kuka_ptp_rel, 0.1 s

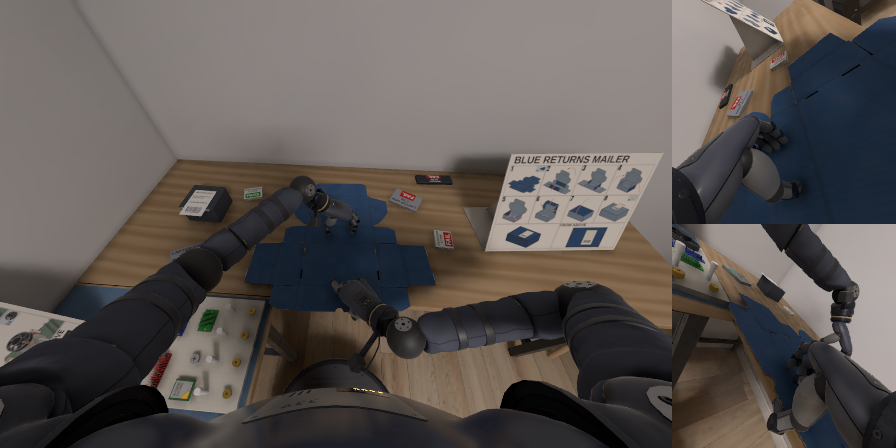R joints 43 43 -106 127 -28 -57 84, 336 -20 12, 29 23 -93, 74 57 37, 30, tips 17 16 107, 16 77 108, 6 44 75, -10 40 66, -22 39 60. L joints 49 11 -56 65 70 -64 -45, 567 -22 17, -1 0 -100, -17 98 0, 59, tips 15 -9 124, 21 -83 125, 4 -83 125, -12 -85 122, -28 -87 109. Torso joints 724. Base. Head -1 52. Camera 120 -1 629, 62 -1 -79, -1 -100 0

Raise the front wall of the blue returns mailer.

R: PTP_REL {A1 4.39, A2 -0.91, A3 1.12, A4 2.11, A5 9.69, A6 -2.77, A7 -3.30}
R: GRIP(29.1)
L: PTP_REL {A1 0.04, A2 0.03, A3 -0.02, A4 0.17, A5 -0.05, A6 -0.07, A7 0.18}
L: GRIP(62.1)
